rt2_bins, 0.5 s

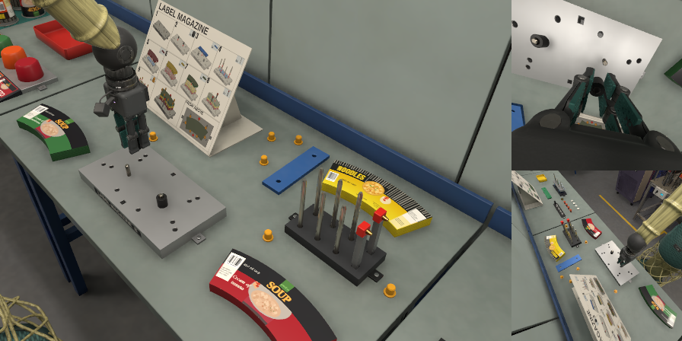R 588 -53 127, 1 -1 -100, -18 98 -1, 20. Base. Camera 340 -927 784, 42 63 -65, 83 -55 1

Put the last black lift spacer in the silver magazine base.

0 106 129 108 128 128 128 234 128 128 128
